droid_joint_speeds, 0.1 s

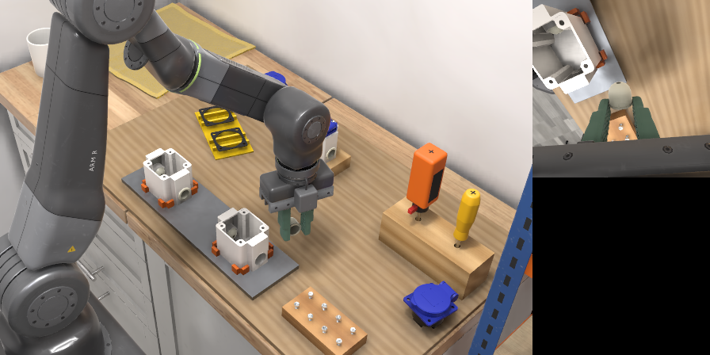R joints 5 29 100 -4 53 -74, 465 -108 114, -2 -5 -100, 95 -31 -1, 27. Torso joints 487. Base. Camera -132 -709 991, 49 56 -67, 75 -66 1

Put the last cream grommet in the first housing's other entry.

[0.17, -0.22, 0.40, 0.22, -0.27, -1.23, 1.00, 0.000, 0.000, 0.000, 0.00]
